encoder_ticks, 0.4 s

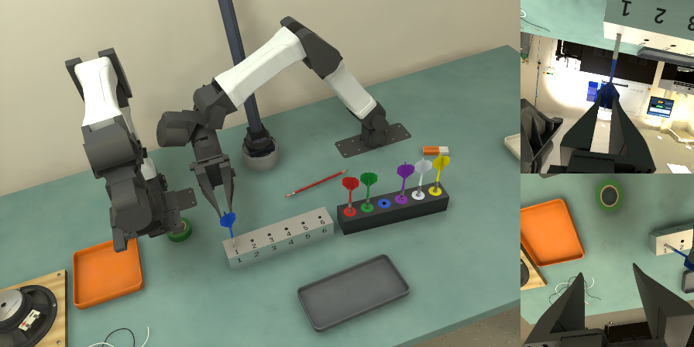R joints 2 -5 99 86 89 3, 263 -290 166, 0 1 -100, 2 100 1, 75. L joints 81 32 77 43 157 60, 274 -146 143, 94 -4 -34, 4 100 0, 19. Camera 914 -173 869, -70 12 -70, 30 95 -13
2068,1994,3172,3026,3064,2078,75,2971,2412,2920,2540,3839,2728,19

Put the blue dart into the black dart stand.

2068,1994,3172,3026,3064,2078,75,2969,2412,2921,2531,3837,2715,0
